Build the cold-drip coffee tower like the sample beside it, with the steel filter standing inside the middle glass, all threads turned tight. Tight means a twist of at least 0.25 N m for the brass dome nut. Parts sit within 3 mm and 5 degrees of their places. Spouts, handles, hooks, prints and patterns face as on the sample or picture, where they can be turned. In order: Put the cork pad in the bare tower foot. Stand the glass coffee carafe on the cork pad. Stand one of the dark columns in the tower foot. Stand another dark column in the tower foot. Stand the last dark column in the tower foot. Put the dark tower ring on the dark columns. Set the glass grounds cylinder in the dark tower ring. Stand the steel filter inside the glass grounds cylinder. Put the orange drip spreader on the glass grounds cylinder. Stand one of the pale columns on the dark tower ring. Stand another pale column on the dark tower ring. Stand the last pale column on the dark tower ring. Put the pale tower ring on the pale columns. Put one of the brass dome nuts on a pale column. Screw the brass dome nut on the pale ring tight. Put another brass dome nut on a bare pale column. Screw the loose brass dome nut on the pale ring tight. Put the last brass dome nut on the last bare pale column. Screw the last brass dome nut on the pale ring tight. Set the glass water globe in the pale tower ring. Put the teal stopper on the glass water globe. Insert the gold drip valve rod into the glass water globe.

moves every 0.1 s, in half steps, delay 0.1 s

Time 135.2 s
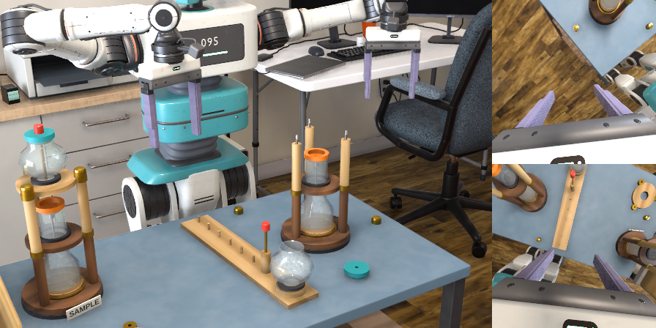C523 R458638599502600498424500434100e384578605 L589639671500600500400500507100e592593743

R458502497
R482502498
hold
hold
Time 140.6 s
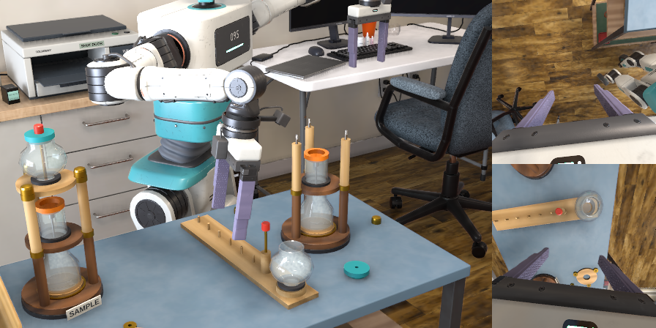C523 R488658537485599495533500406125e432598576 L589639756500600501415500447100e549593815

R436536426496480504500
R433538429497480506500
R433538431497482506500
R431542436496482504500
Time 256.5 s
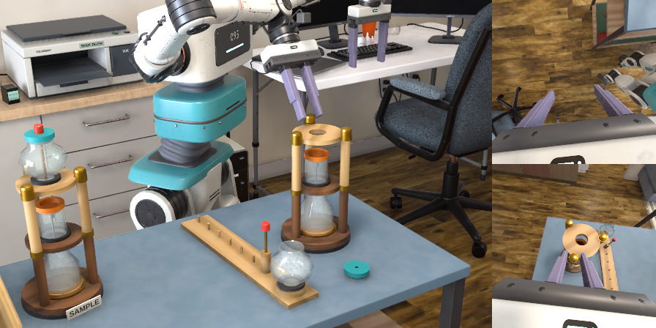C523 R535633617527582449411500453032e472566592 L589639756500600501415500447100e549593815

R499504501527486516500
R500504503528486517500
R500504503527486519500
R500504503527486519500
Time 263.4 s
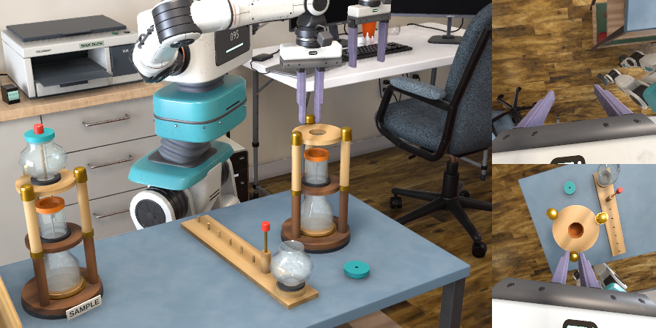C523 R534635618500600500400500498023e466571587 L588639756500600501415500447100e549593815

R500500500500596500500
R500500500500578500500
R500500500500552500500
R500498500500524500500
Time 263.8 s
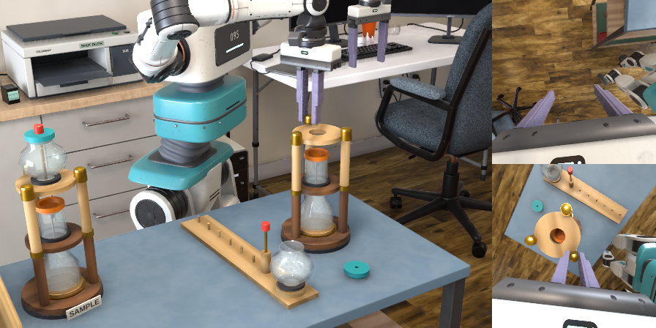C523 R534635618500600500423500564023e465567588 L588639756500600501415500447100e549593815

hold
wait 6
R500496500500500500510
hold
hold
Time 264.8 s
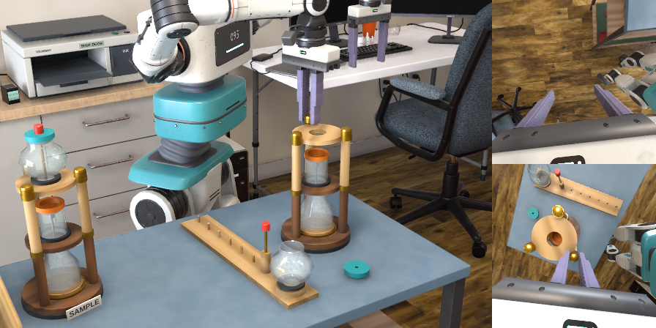C523 R534635618500600500430500572023e465567588 L589639756500600501415500447100e549593815

hold
hold
hold
R500502500500492500500
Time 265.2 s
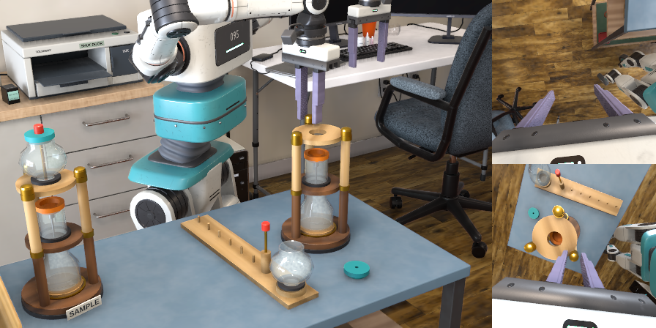C523 R534634618500600500430500572033e465567589 L588639756500600501415500447100e549593815

R500502500500480500500
R500502500500456500500
R500500500500424500500
R500500500500404500500e503512494
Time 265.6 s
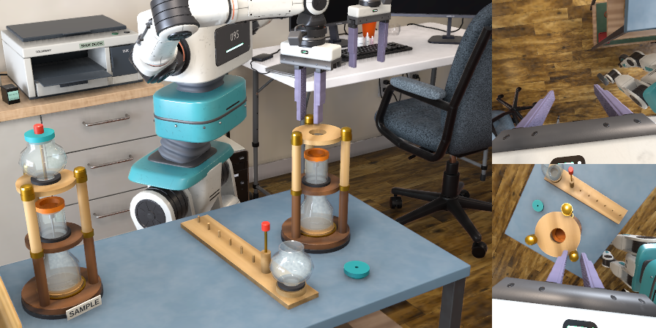C523 R534635618500600500414500551033e465568588 L588639756500600501415500447100e549593815

R500500500500400500500
R500500500500398500500
R500500500500398500500
R500500500500398500500
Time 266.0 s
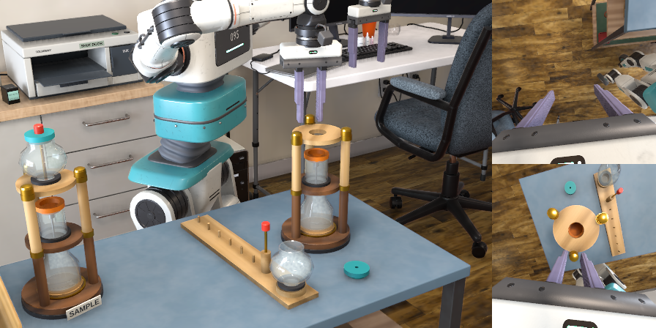C523 R534635618500600500403500477033e466572586 L588639756500600501415500447100e549593815

R500500500499398499500e503512494
R500500500500398500500
R500500500500396500500
R500500500500398500500
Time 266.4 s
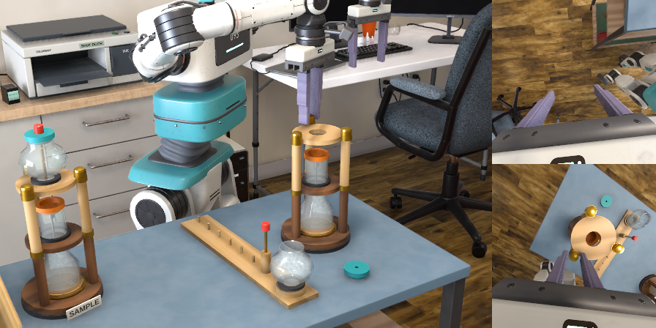C523 R534634618500600500447500415033e467575585 L588639756500600501415500447100e549592815

R500500500500398500500e503510497
R501500501500398500500
R500500500500398500500
R500500500500398500500
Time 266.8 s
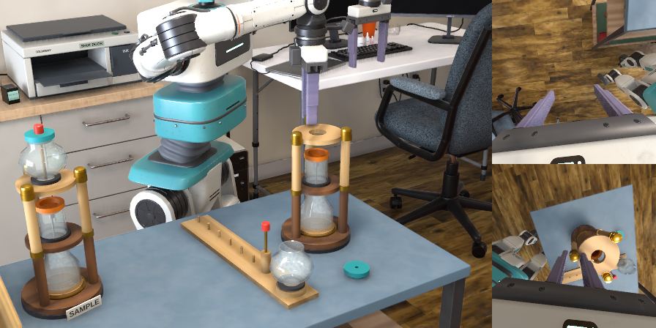C523 R534634618500600500522500402033e468578584 L588639756500600501415500447100e549593815

R500500500500398500500e503510497
R500500500500396500500
R500500500500396500500
R500500500500398500500
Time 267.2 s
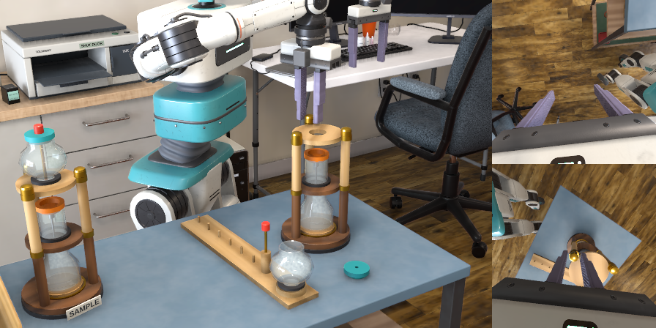C523 R534634618500600500585500447033e469581583 L588639756500600501415500447100e549593815

R500500500500398500500e503504500
R500500500500398500500
R500500500500398500500
R500502500499398501500
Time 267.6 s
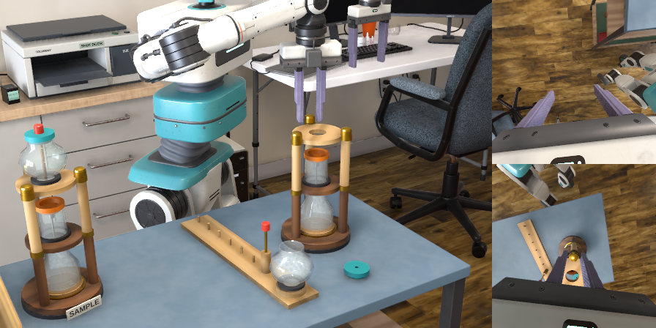C523 R534634618500600500598500522033e469583583 L588639756500600501415500447100e549593815

R500500500499398501500
R500500500500398500500e506508500
R500500500500398500500
R500500500500398500500
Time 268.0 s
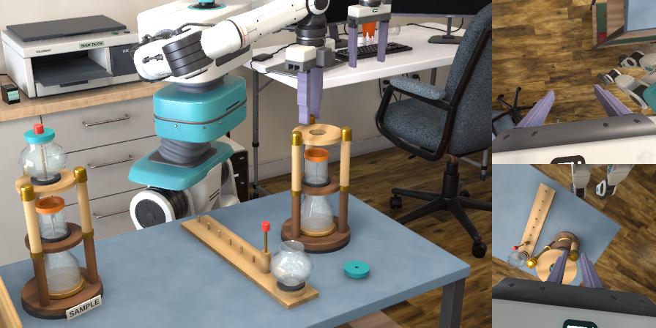C523 R534634618500600500554500584033e471586582 L589639756500600501415500447100e549593815

R500500500500398500500
R500500500500406500500e503504500
R500500500500422500500
R500500500500448500500
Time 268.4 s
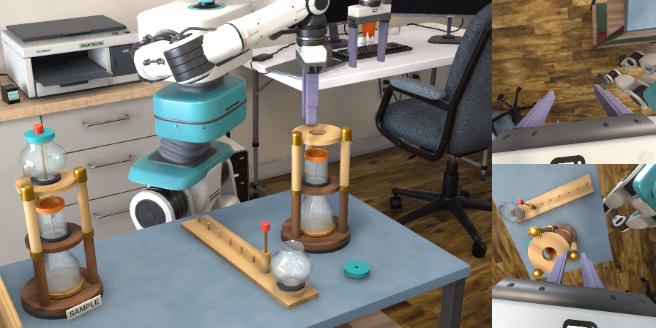C523 R534634618500600500484500599033e471588582 L589639756500600501415500447100e549593815

R500500500
R500500500500496500500
hold
R500500500500500500467
hold
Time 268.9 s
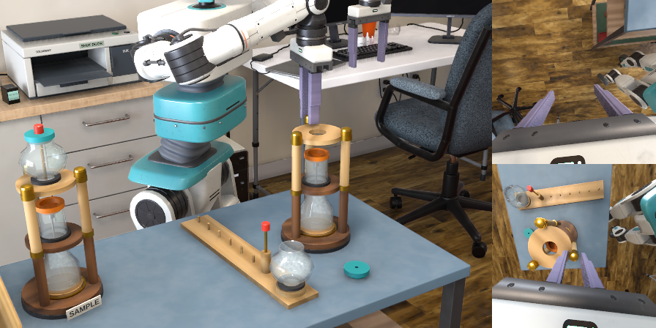C523 R534634618500600500468500595033e472589582 L588639756500600501415500447100e549593815

hold
hold
hold
hold
R500500500500508500500
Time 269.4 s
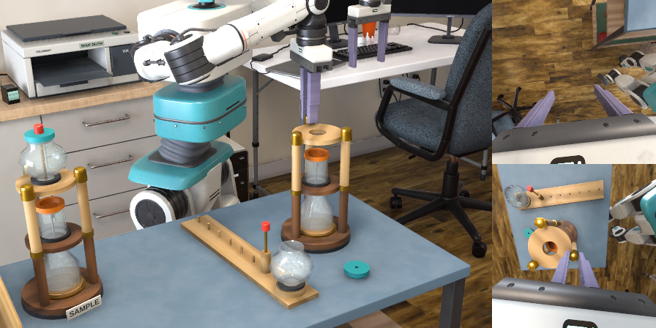C523 R534634618500600500468500595021e472589582 L588639756500600501415500447100e549593815

R500502500500520500500
R500502500500544500500
R500502500500574500500
R500502500500594500500e496488501
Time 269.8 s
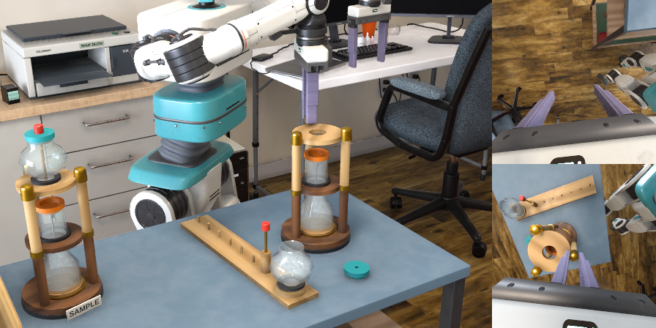C523 R534634618500600500493500600021e472589582 L588639756500600501415500447100e549593815

R500502500500600500500
R500502500500602500500
R500502500500602500500
R500502500500600500500e494486503
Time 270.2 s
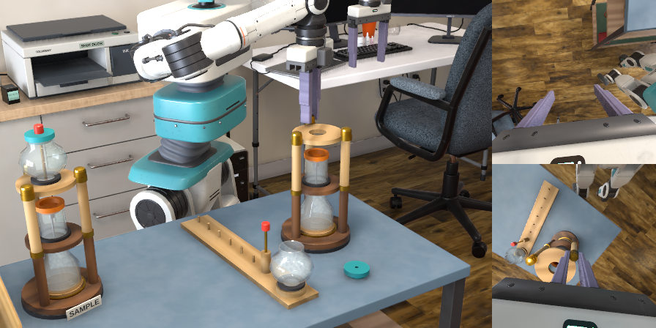C523 R534634618500600500564500577021e471587582 L588639756500600501415500447100e549593815

R500502500500600500500
R500502500500602500500
R500502500500602500500
R500502500500602500500e497486503
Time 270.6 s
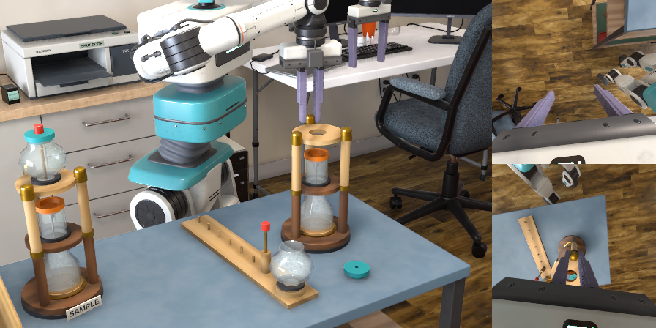C523 R534634618500600500599500511021e470584583 L588639756500600501415500447100e549593815

R500502500500600500500
R500502500500600500500
R500502500500602500500e494486503
R500502500500602500500
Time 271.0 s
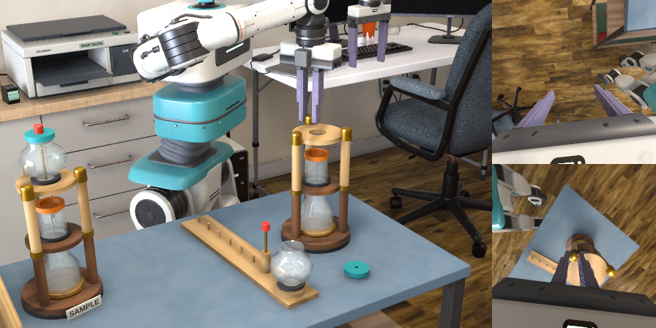C523 R534634618500600500579500438021e469582583 L588639756500600501415500447100e549593815

R500502500500600500500
R500502500500600500500
R500502500501602499500e493484504
R500502500501602499500
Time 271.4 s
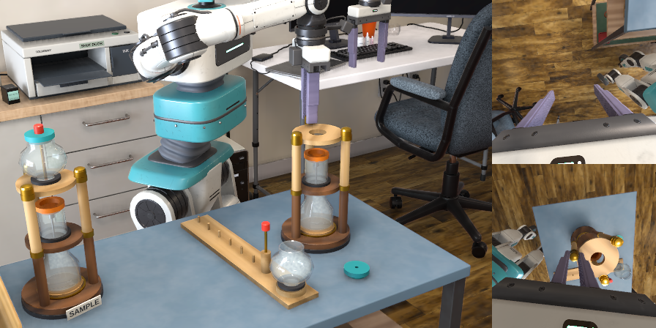C523 R534634618500600500513500401021e468579584 L588639756500600501415500447100e549593815

R500502500500602500500
R500502500500602500500
R500502500500600500500e496484507
R500502500500600500500
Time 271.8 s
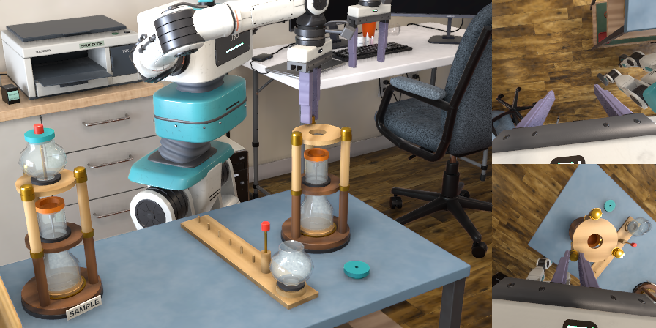C523 R534635618500600500440500420021e467576585 L588639756500600501415500447100e549593815

R500502500500602500500
R500502500500602500500
R500502500500600500500e496482507
R500502500500600500500
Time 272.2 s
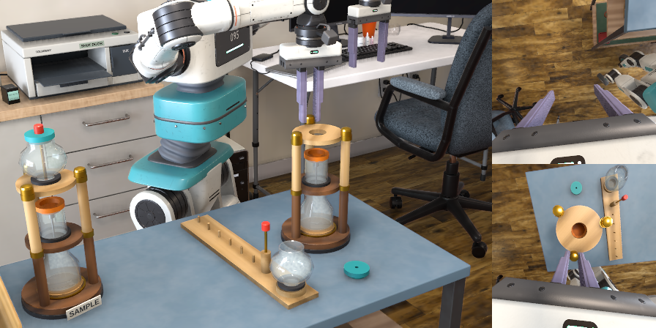C523 R534635618500600500401500485021e466573586 L589639756500600501415500447100e549593815

R500502500500602500500
R500502500500592500500
R500500500500576500500
R500500500500550500500e496486507
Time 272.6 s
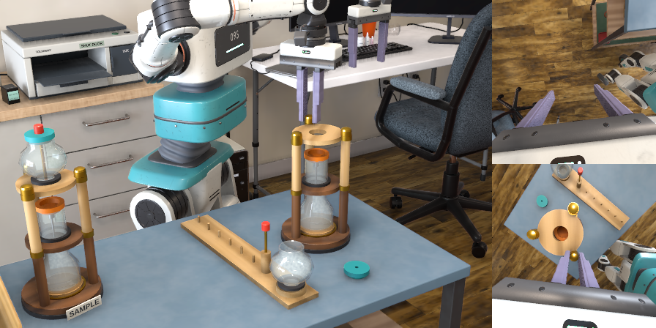C523 R534635618500600500415500553021e465569588 L588639756500600501415500447100e549593815

R500500500500522500500
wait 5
R500502500
hold
hold
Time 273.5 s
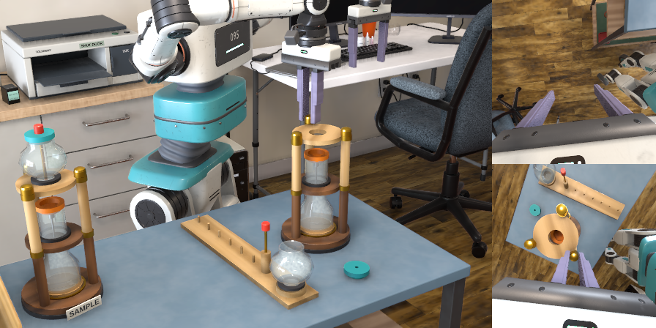C523 R534635618500600500425500566021e465567589 L588639756500600501415500447100e549593815

R500502500500500500511
hold
hold
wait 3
R500500500500494500500
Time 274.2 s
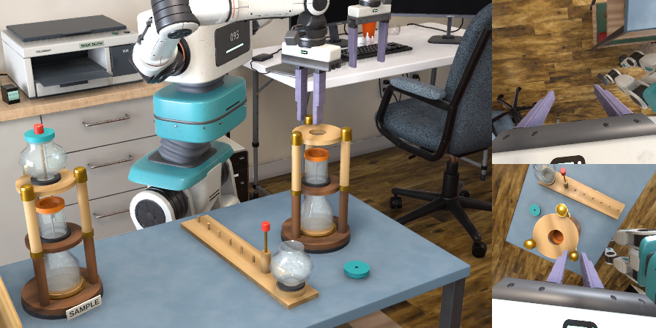C523 R534635618500600500425500566032e465567589 L589639756500600501415500447100e549593815

R500500500500480500500
R500500500500454500500
R500500500500424500500
R500500500500406500500
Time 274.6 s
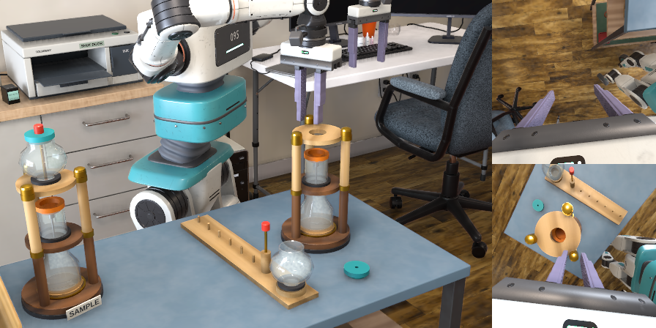C523 R534635618500600500414500552032e465568588 L588639756500600501415500447100e549593815

R500500500500400500500
R500500500500398500500e501512493
R500500500500396500500
R500500500500396500500
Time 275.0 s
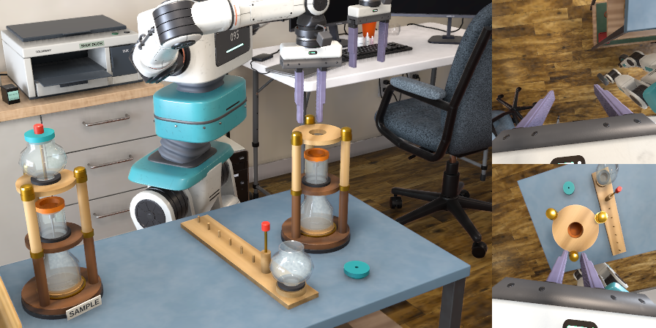C523 R534635618500600500402500480032e466572586 L589639756500600501415500447100e549593815

R500500500500398500500
R500500500500398500500
R500500500500398500500e501510496
R500500500500398500500
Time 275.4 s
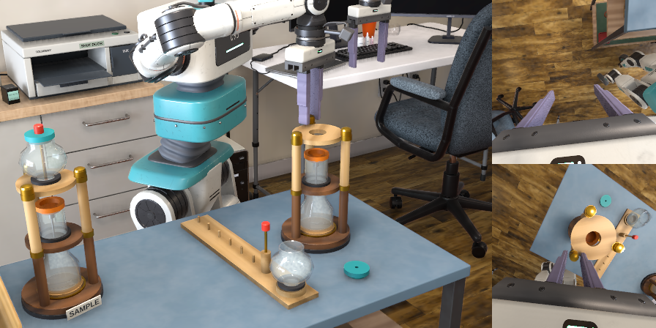C523 R534635618500600500445500416032e467576585 L588639756500600501415500447100e549593815

R500500500500398500500
R500500500500398500500
R500500500500398500500e503510497
R500500500500398500500
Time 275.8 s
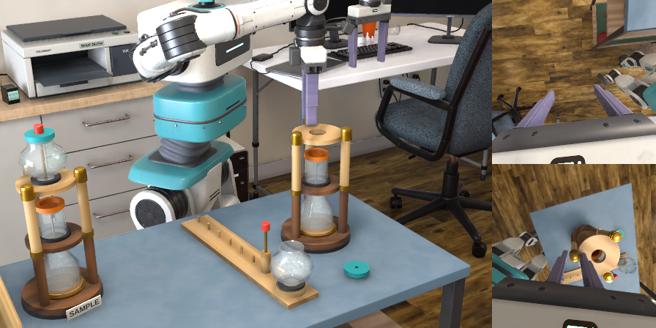C523 R534635618500600500520500402032e468579584 L589639756500600501415500447100e549593815

R500500500500398500500
R500500500500398500500
R500500500500398500500e504510499
R500500500500398500500
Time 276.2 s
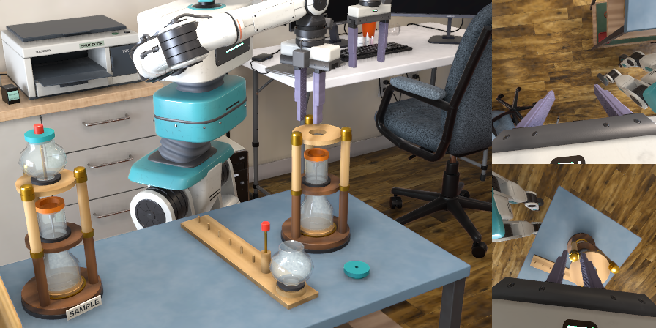C523 R534635618501600500583500445032e469582583 L588639756500600501415500447100e549593815

R500500500500396500500
R500500500499396501500
R501500499499398501500e506506500
R500500500500398500500
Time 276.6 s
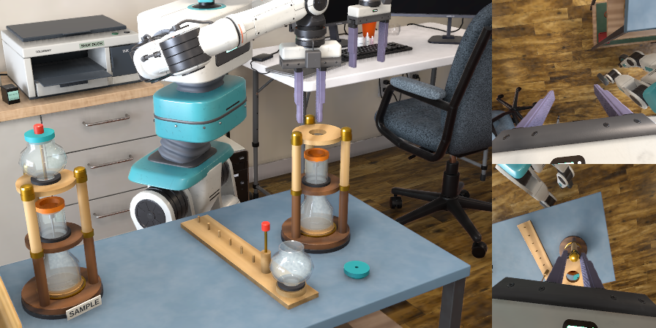C523 R534635618500600500598500520032e470585582 L588639756500600501415500447100e549593815

R499500501500398500500
R500500500500398500500
R500500500500398500500e507506501
R500500500499398501500
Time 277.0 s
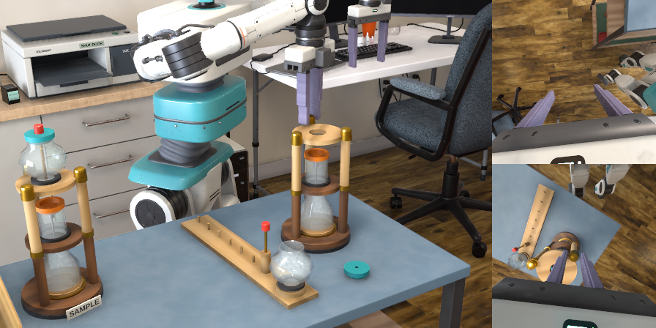C523 R534635618500600500556500583032e471587582 L588639756500600501415500447100e549593815

R500500500500398500500
R500500500500406500500
R500500500500424500500e500500500
R500500500500450500500
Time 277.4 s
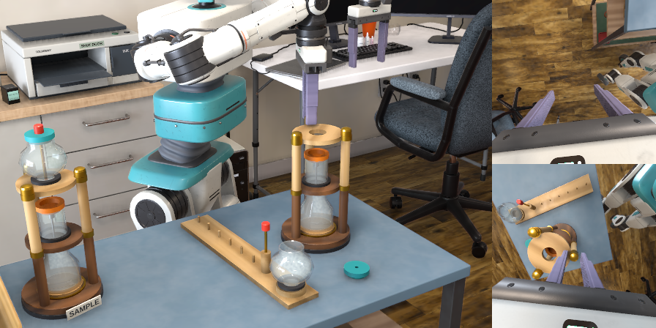C523 R534635618500600500484500599032e472589582 L589639756500600501415500447100e549593815

R500500500500478500500
hold
hold
R500500500500500500468
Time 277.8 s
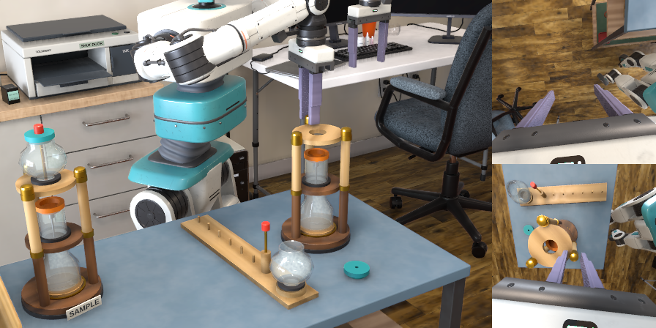C523 R534635618500600500461500592032e472589582 L589639756500600501415500447100e549593815

hold
hold
hold
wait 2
R500500500500508500500
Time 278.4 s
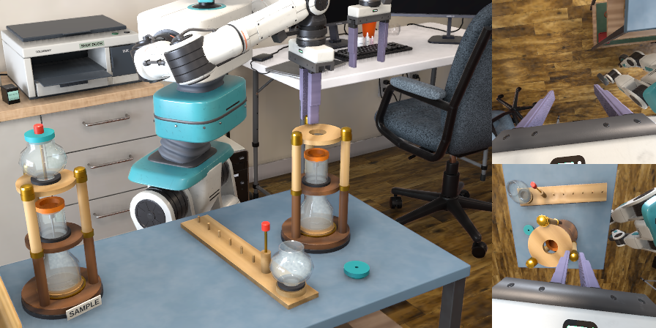C523 R534635618500600500461500592023e472589582 L589639756500600501415500447100e549593815

R500500500500520500500
R500502500500544500500
R500502500500574500500
R500502500500594500500
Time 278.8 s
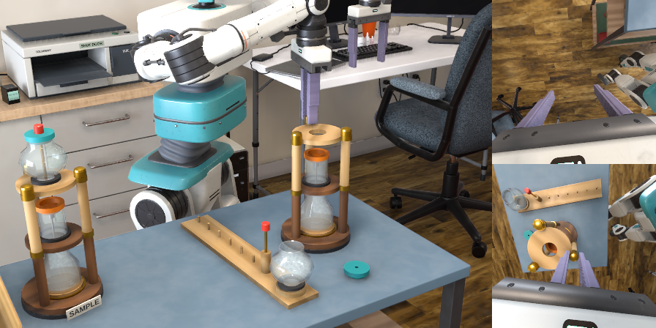C523 R534635618500600500478500598023e472589582 L588639756500600501415500447100e549593815

R500502500500600500500
R500502500500600500500e497486503
R500502500500602500500
R500502500500602500500
